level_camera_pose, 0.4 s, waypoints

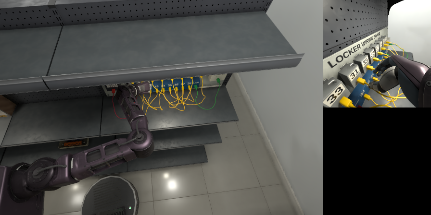R -109 712 566, -14 71 69, 98 1 19, 23, tips 13 22 105, 18 57 106, 4 57 106, -11 57 102, -23 59 92. Base. Camera 2001, -1 87 50, 100 1 0
R473678391486571569598501519023t500500500i500500500m500500500r500500500l500500500 B500500500

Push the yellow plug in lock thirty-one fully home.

R471684396486568572599504515023m500499499
